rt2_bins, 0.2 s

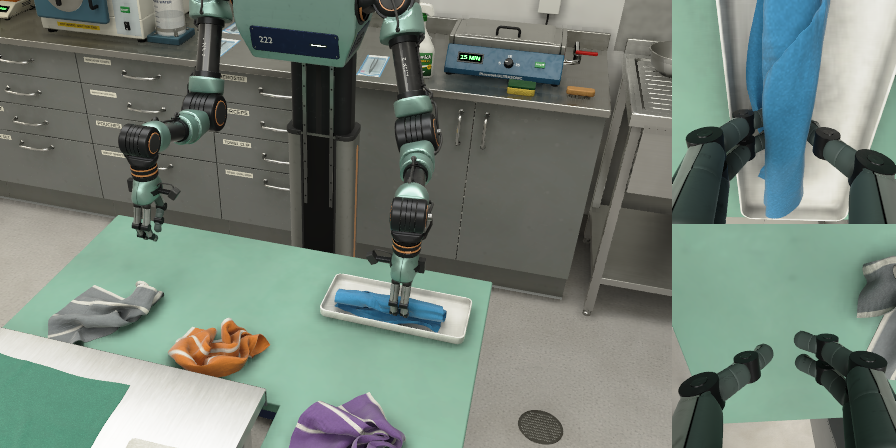R 521 -217 948, 0 0 -100, 100 0 0, 18, tips 0 -18 146, 12 17 146, -12 17 146. L 536 390 886, 0 0 -100, -100 1 0, 22, tips 0 24 146, 12 -16 148, -12 -15 147. Base. Camera 1729 597 1884, -80 -24 -55, -30 96 1

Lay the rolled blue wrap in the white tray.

0 128 128 128 128 128 128 218 128 128 128 128 128 128 128 128 128 122 128 125 128 128 128 239 128 128 128 128 128 128 128 128 128 128 128 128
